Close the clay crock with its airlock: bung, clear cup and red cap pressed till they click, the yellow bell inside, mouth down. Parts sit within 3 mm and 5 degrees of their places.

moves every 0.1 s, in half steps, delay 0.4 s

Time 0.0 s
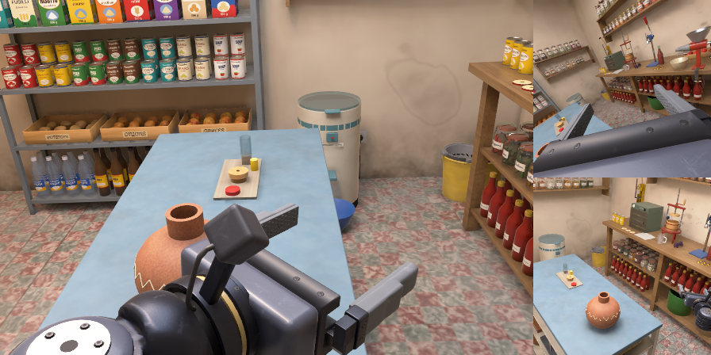C526 R514555336571507570570506429110e508542218

hold
B501499501
B502496503
R501500501 B503492507
B505488510
B508485513
B510481517
B512477520
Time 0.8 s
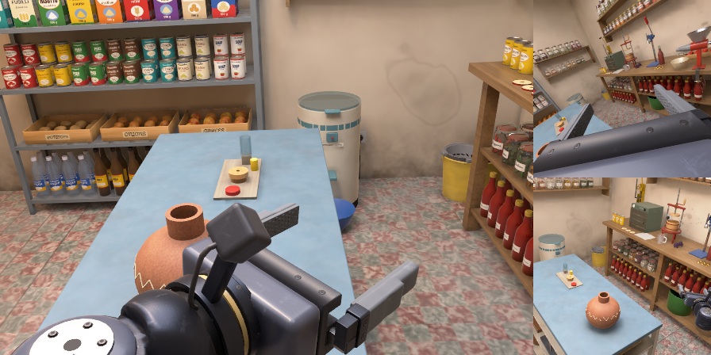C526 R515555337570507571570506429110e509542219

B513473523
B515470526
B517467529
B519463532
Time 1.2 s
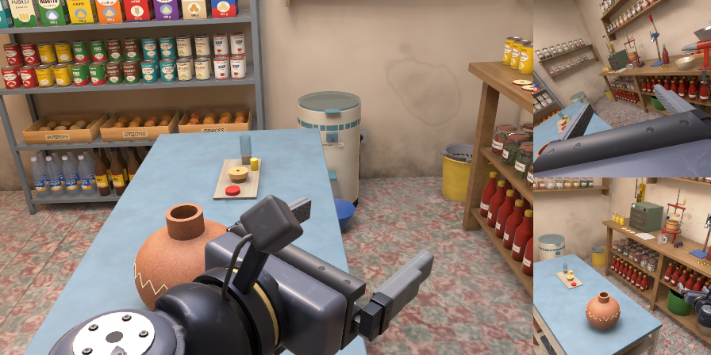C526 R518555339568507573573506432110e517542221

B521460535
B523457538
B524454540
B526451543
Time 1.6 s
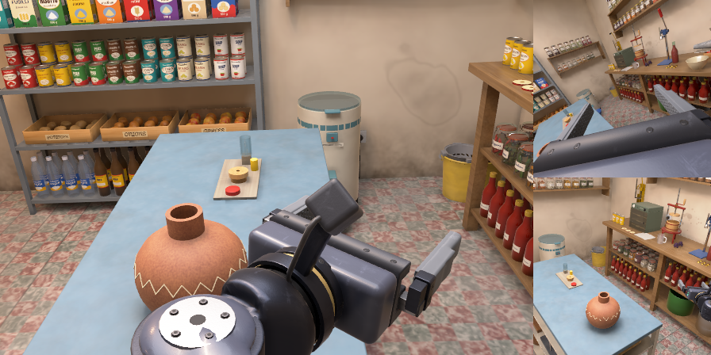C526 R526555346561507579579506439110e533542227

B527449544
B528448546
B529445549
B530443550
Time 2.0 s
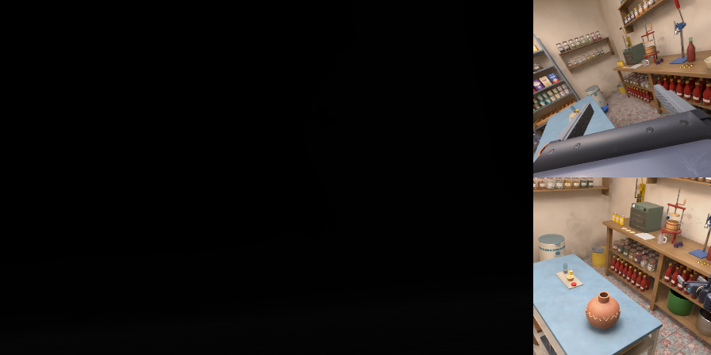C526 R535555355551507586586506449110e556542238

B532440552
B533440553
B534439555
B534437556
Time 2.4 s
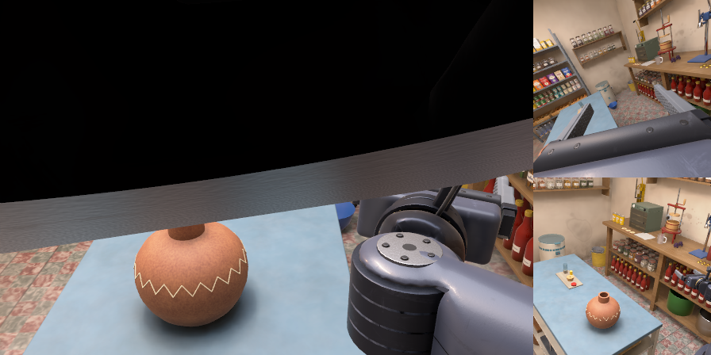C526 R544555368538507592592506462110e581542255

B534436556
B535435557
B536435557
B536435557
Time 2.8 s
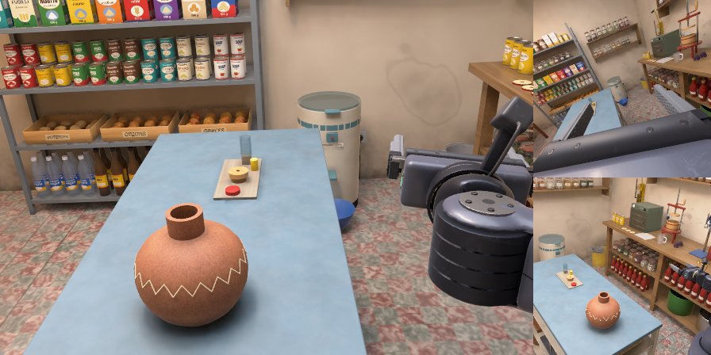C526 R553555385522507597597506477110e608542279

B536434558
B535435557
B535435558
B535437557
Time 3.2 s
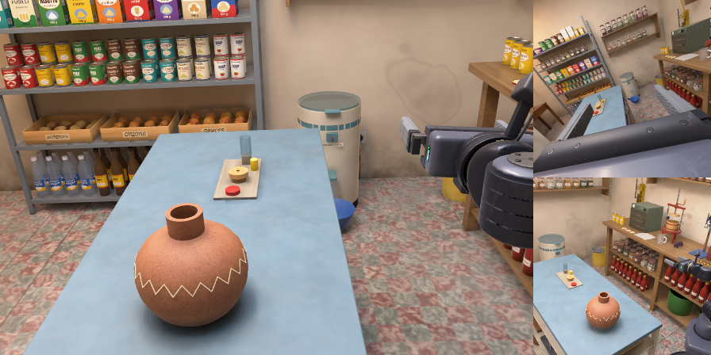C526 R558555404505507600600506495110e631542309

B534437556
B534437555
B534438554
B533440553
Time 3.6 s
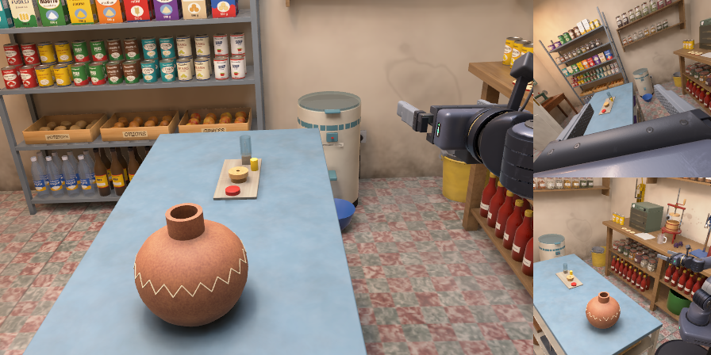C526 R561555424487507599599506513110e649542343

B531442551
B530443550
B529446548
B528448546
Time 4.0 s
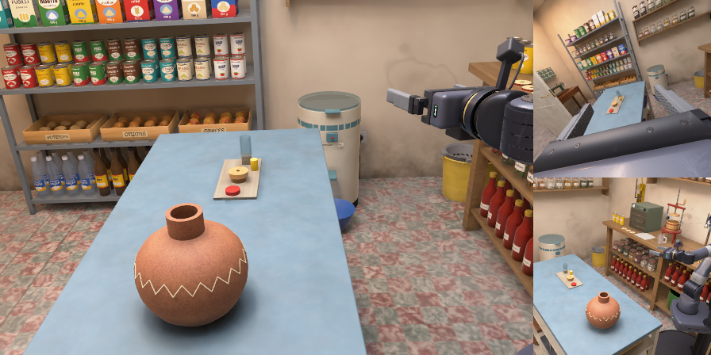C526 R560555443471507595596506529110e660542378

B526450544
B525452542
B523456538
B522458537
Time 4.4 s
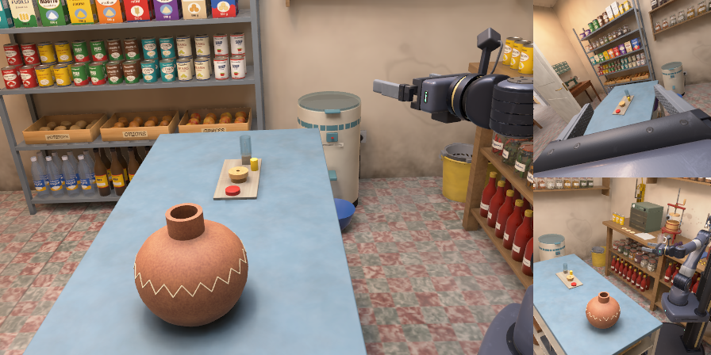C526 R556555459457507590590506543110e665542411

B520461534
B519464531
B517468528
B515472525
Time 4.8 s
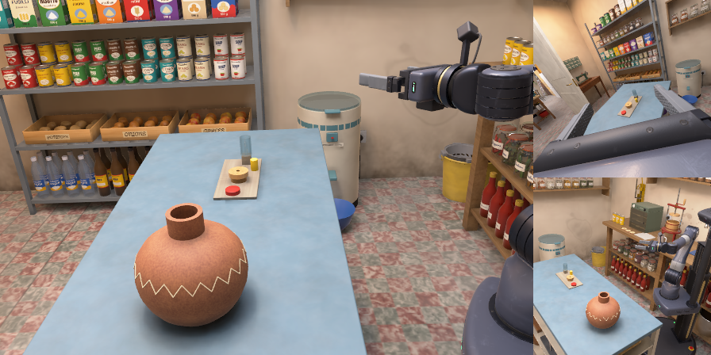C526 R552555471447507584585506553110e665542439

B513474522
B511478519
B509482516
B507486512
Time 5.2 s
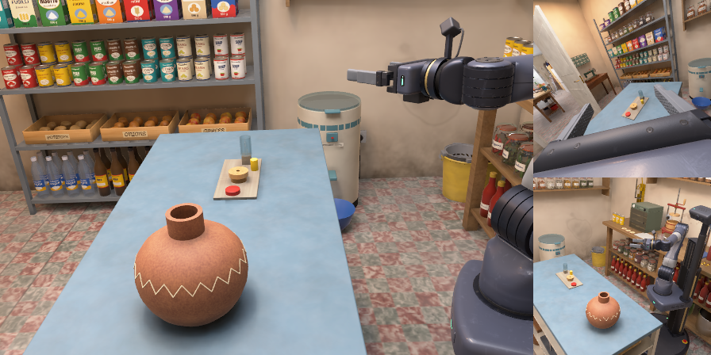C526 R547555481439507579579506561110e663542460

B505489509
B503493506
hold
hold
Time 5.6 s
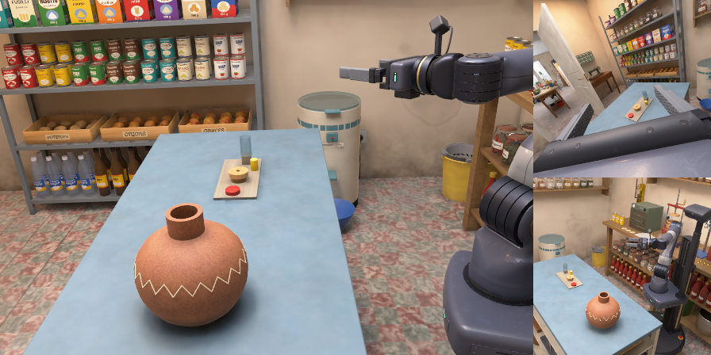C526 R543555487434507575575506566110e661542473

hold
hold
R492496509500502500467
R485494519503506500500
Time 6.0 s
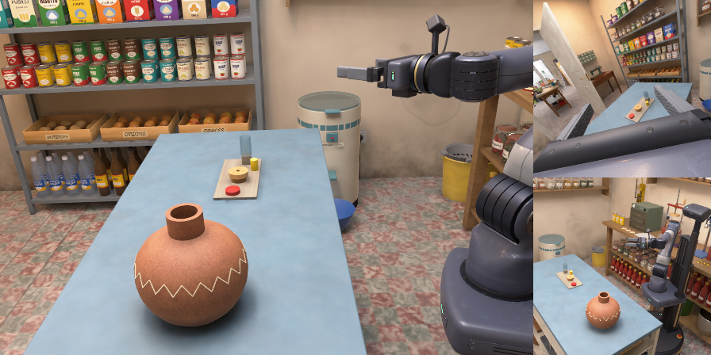C526 R542555488433507574574506567110e660542477

R472498534506512497500
R457508547508514494500
R446524559511510491500
R441542568509506487500
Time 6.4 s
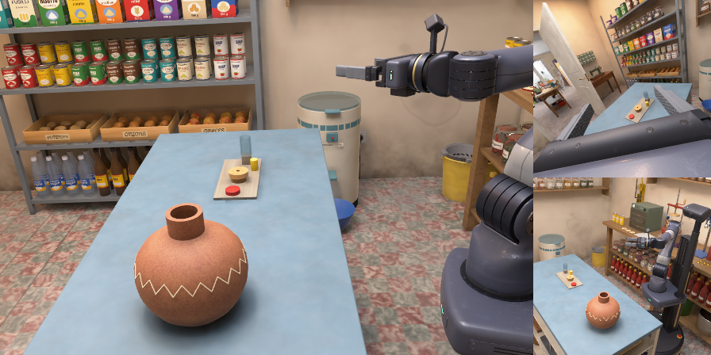C526 R541554490434507575575506566105e659542476

R438556571508500483500
R441564568505494483500
R442568567501488484500
R442568567496484483500
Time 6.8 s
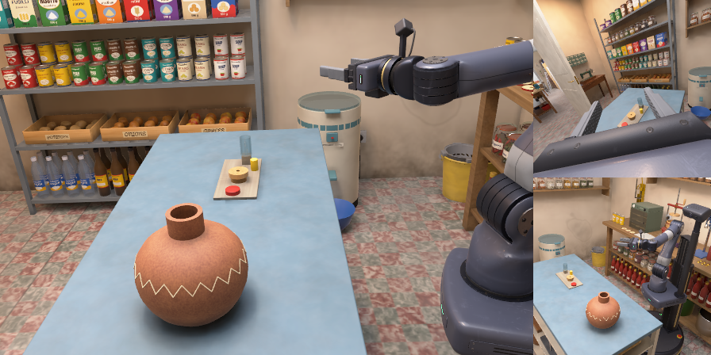C526 R531558501441505580580497560077e650536465

R442568567491482483500
R442570567488480484500
R442570567485480484500
R442568567482478484500
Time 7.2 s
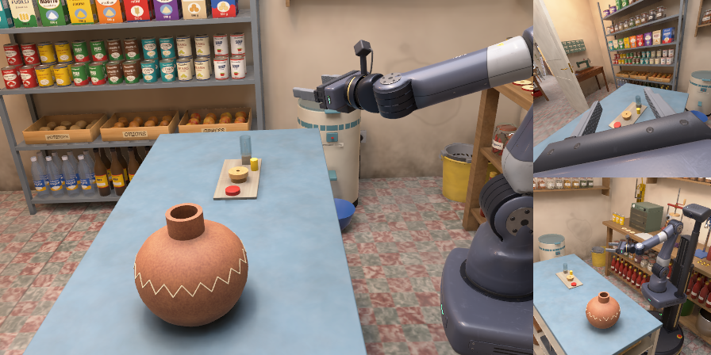C526 R520570514438510578577487563077e634531457

R442568567481478483500
R445570566478478483500
R444568565478480483500
R444568565478480483500
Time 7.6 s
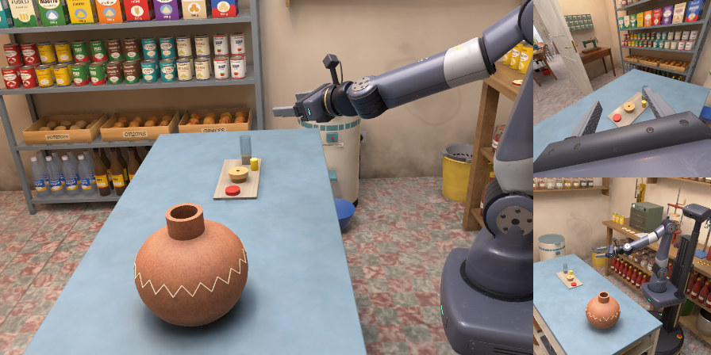C526 R505587531429527566564484575077e617530460

R446568562479482481500
R449570562482482481500
R449572559485484484500
R452572556487486485500
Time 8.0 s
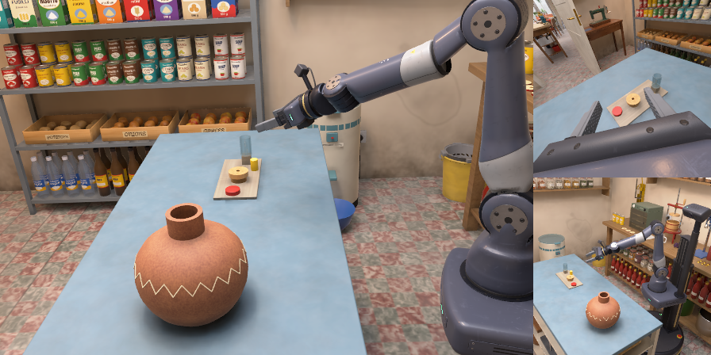C526 R493603546425545548549490586077e599533472

R458566549488488486500
R468554538491492492500
R477536525494496495500
R488520513
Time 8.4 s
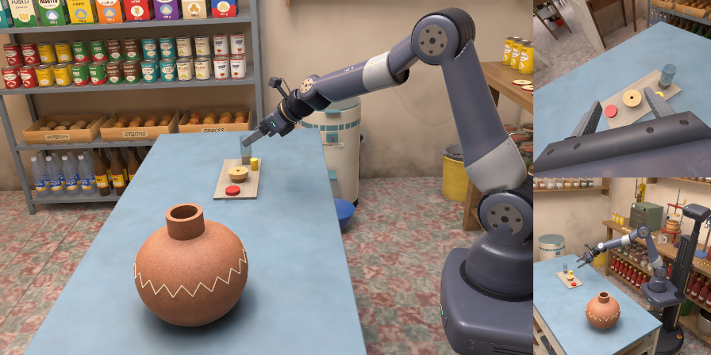C526 R482619559427561531537496593077e583542489

R497508506
hold
hold
hold
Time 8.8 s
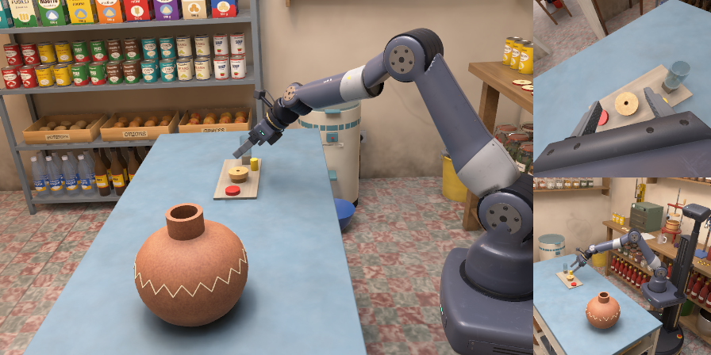C526 R475630567430568523532500595077e573552500

hold
hold
R501496499
R501494499
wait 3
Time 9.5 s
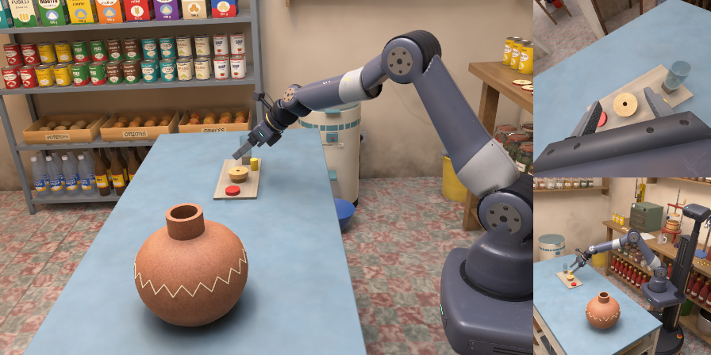C526 R475630567430567524532500595077e572553501

R497508500
R492520500
R486538501
R483552501
R487548499
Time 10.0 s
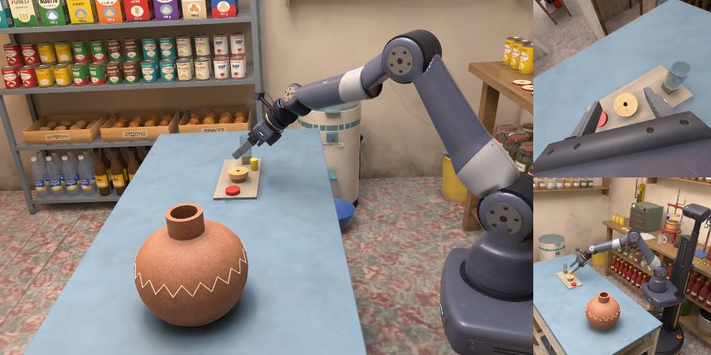C526 R475630567430567524532500595077e572553501

R493538499
R500530500
R501522501
R503510500
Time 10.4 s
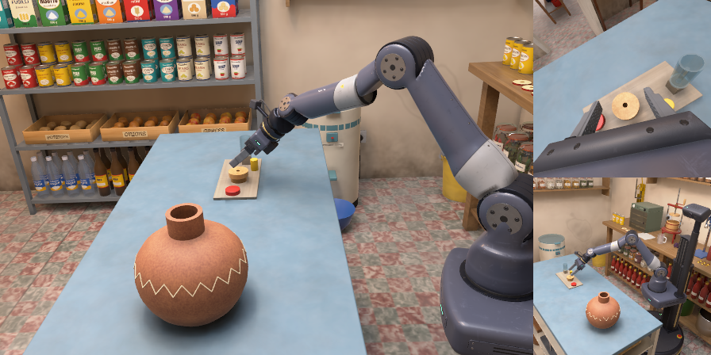C526 R472638568430568524532500595077e569558503

hold
hold
R501498499500500500468
hold
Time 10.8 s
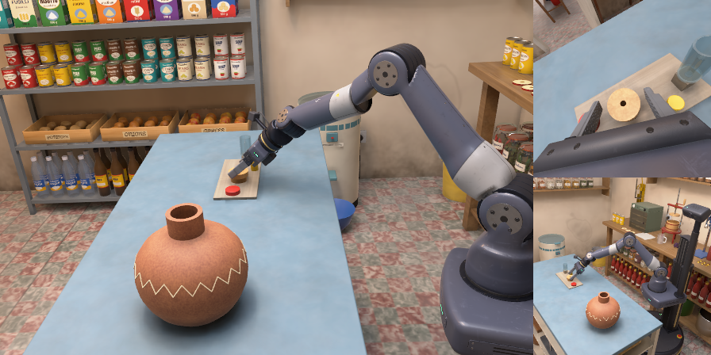C526 R471645568430567524532500595077e566561505

hold
hold
hold
hold
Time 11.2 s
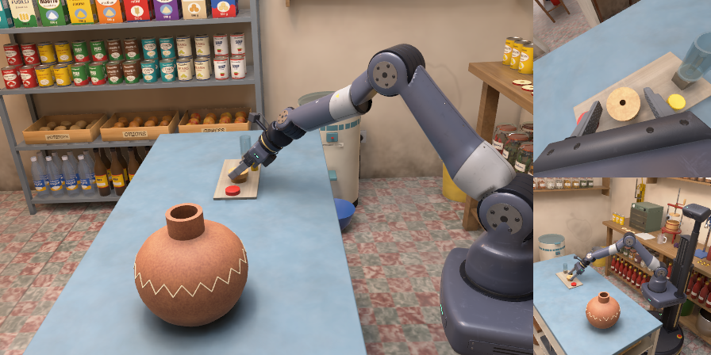C526 R471646567430567524532500595072e566561505

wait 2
R501488499
R501474496501498499500
R501458482500494497500
R499444459499490499500
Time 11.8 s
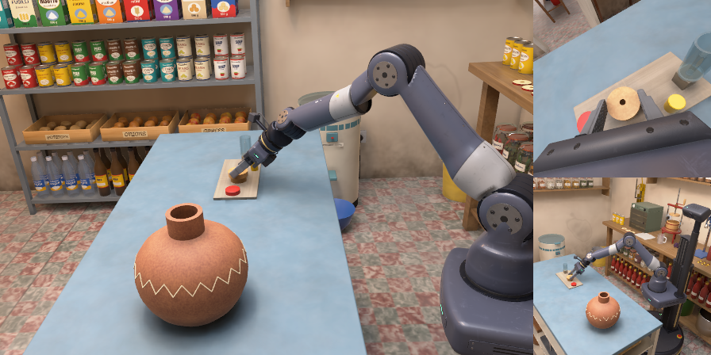C526 R471646567430567524532500595055e566561505

R497438432500484497500
R497440411500480494500
R495446401498476493500
R495450395498472493500
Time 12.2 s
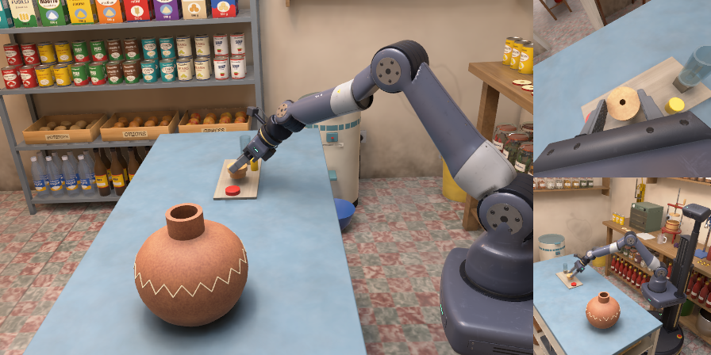C526 R471639565430568521529500596055e567559504

R496452394498470493500
R496454394498470493500
R495454393500468492500
R495454393500468492500
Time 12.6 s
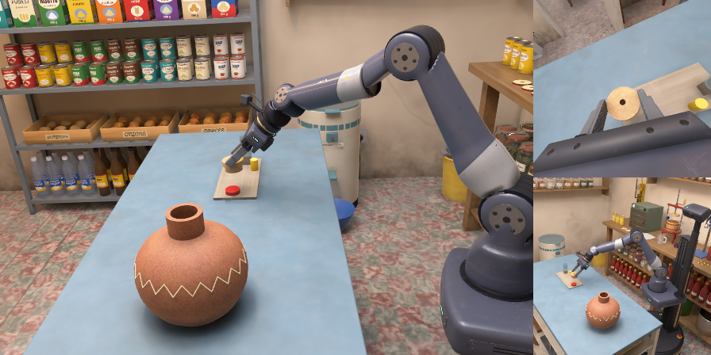C526 R469628548430571512516499599055e572550494

R496454394500468492500
R496454394500466492500
R495454395501466493500
R496454394502466491500
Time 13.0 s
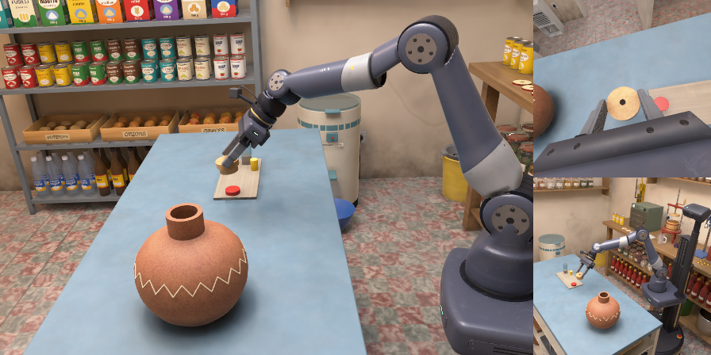C526 R468617522435575494491499600055e575544485

R496456394502466491500
R496456397503466494500
R498458395503468494500
R498460395503468494500
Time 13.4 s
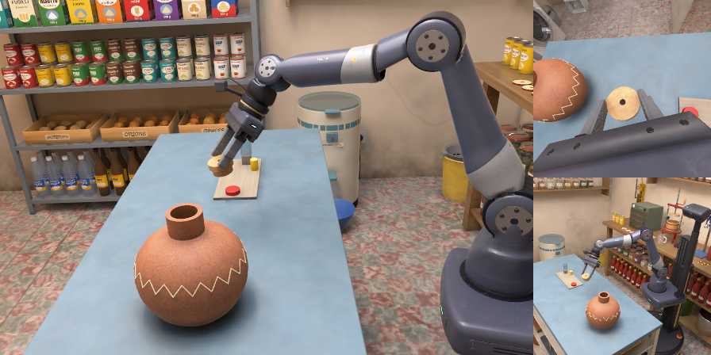C526 R466607498443579479466500594055e576542478

R496466394503468494500
R498470395503470497500
R497478408501476499500
R499484424501480499500
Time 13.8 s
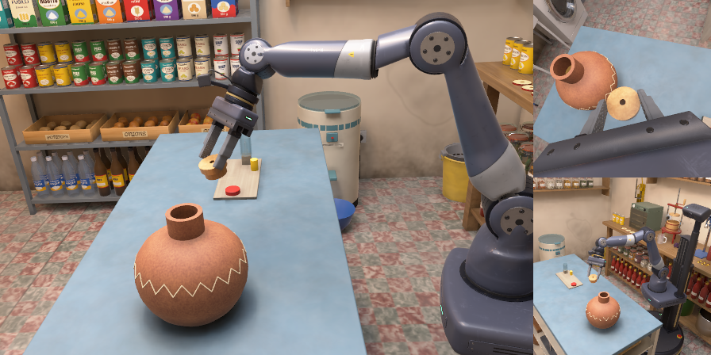C526 R465598475454583469444500583055e575541472

R500492449501486499500
R501496469500492500500
R501498487
hold
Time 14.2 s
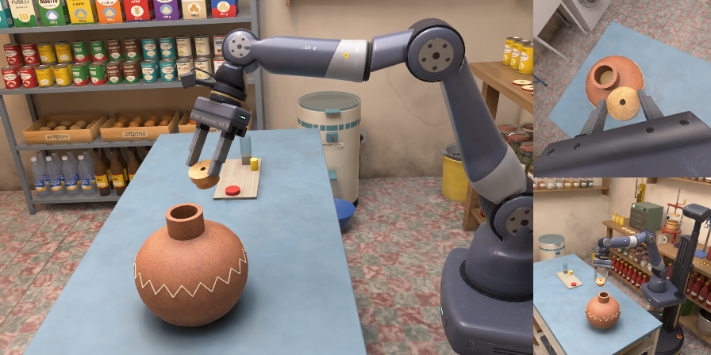C526 R464593455463585462429500571055e571543466

hold
R503498500
hold
hold
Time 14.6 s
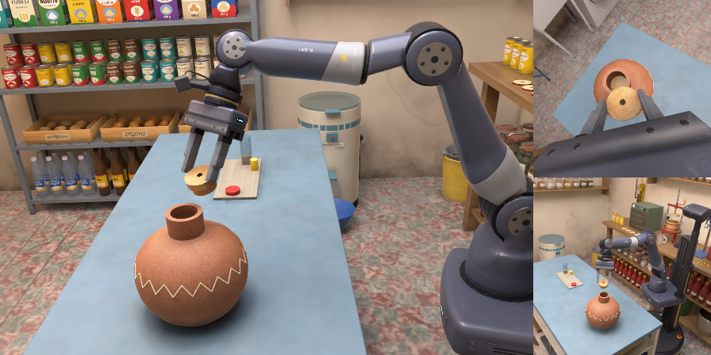C526 R464592447466585460424500565055e569544464

R503498503
hold
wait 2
R495500490
R489500476
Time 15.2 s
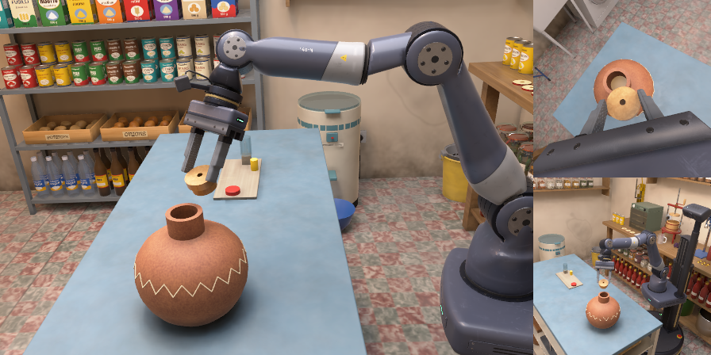C526 R464592447466585460424500565055e569544464

R483504463
R478506459
R481510464
R486512474
R491512483
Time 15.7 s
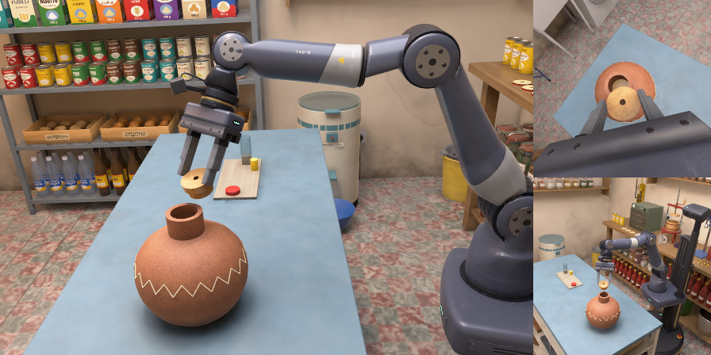C526 R463592445466585460424500565055e568545463

R494512489
R495510493
R497508494
R499504499497500503500
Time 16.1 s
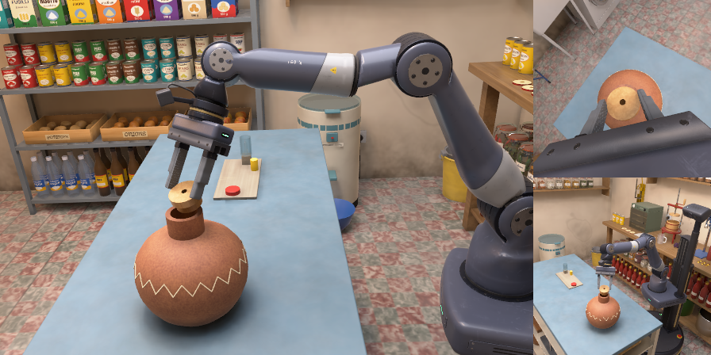C526 R458595437466585460424500565055e563547460

R501502499492500506500
R504500501486500509500
R503500503481500515500
R506500505478500518500
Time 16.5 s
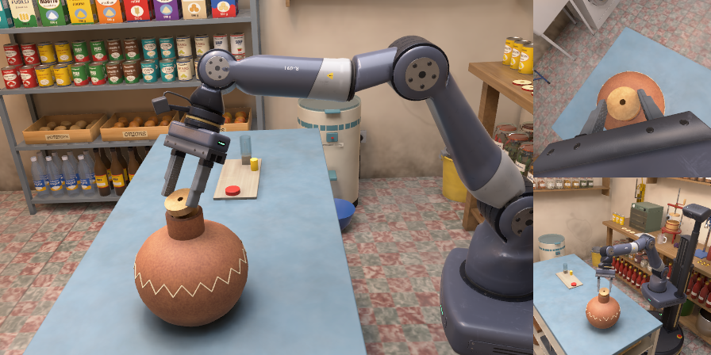C526 R456598435466585460424500565055e562549459

R506502505481500518500
R506504505486500512500
R504504504490500508500
hold
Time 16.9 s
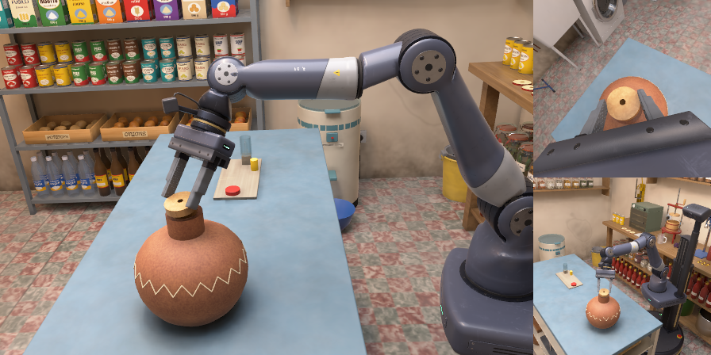C526 R456598435458577451424501565055e565546461

hold
hold
R504502501
R503504500500500500510
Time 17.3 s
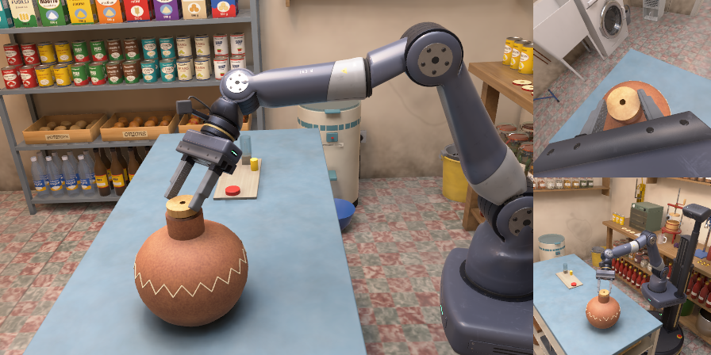C526 R457599435453568444424501565055e569544463

R503502500500500500509
hold
hold
R501496501
R501488501
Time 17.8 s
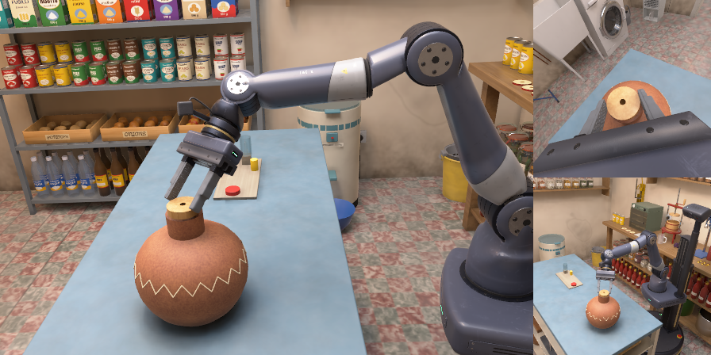C526 R457600436452568444424501565061e569544463

R501480501
R503482503
R503488503499500501476
hold
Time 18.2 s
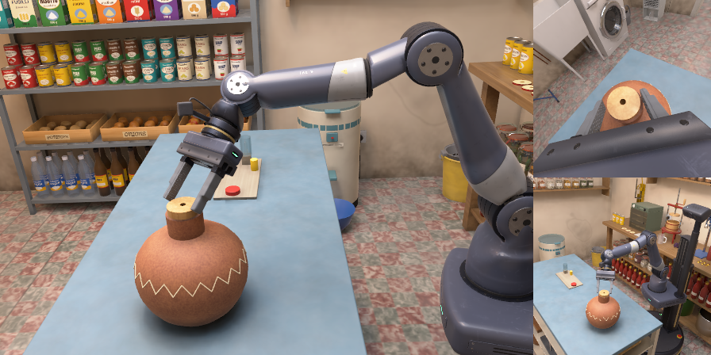C526 R457600436452568444424501565064e569544463

R503498500
R503504500
R503508500
R501510501
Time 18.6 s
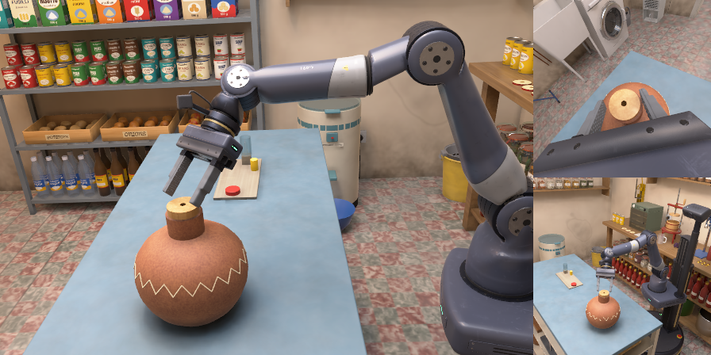C526 R457597436452567444424501565057e569544463

R501512501
R501518501501500499500
R503524500
R501526499
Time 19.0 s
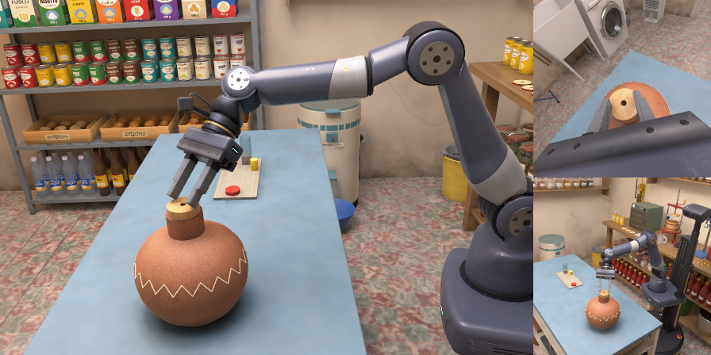C526 R457598436452567444424501565040e569544463

R500526500
hold
hold
hold
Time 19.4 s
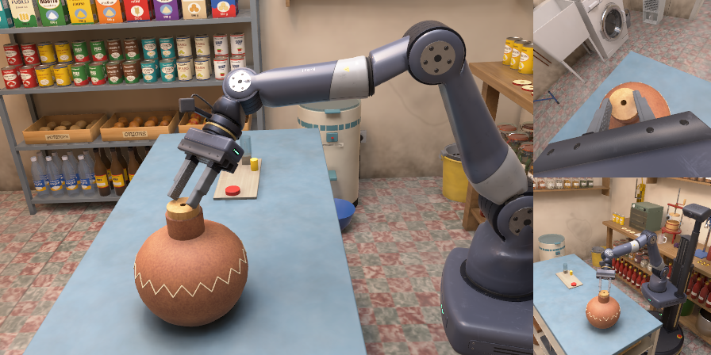C526 R457598436451566444424500565040e569543463

R500516500503498497516
R501506501
R500492506503502497500
R504480514503504497500
R506476535501508499500
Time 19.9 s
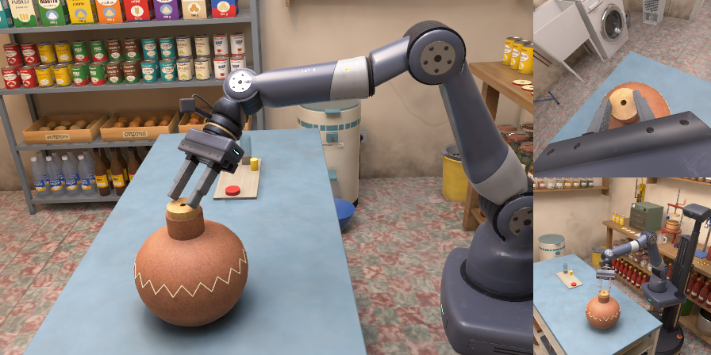C526 R457599436451566443424500566040e569543463

R508488556500512500500
R511498580501516501500
R513506596500520500500
R515510605500524500500
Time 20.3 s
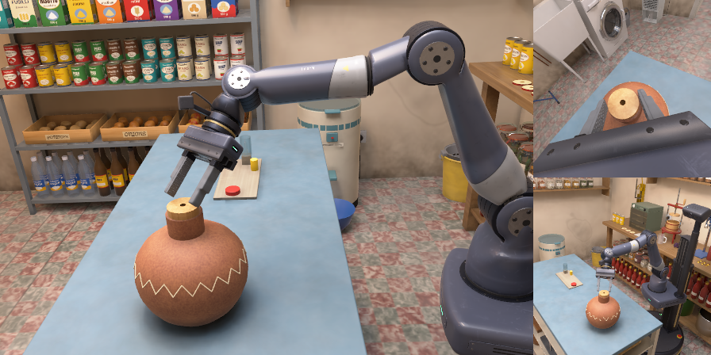C526 R457597437451567444425501566056e570543463

R514514607500526500500
R514516607500526500500
R514518610501526501500
R514520610501528501500
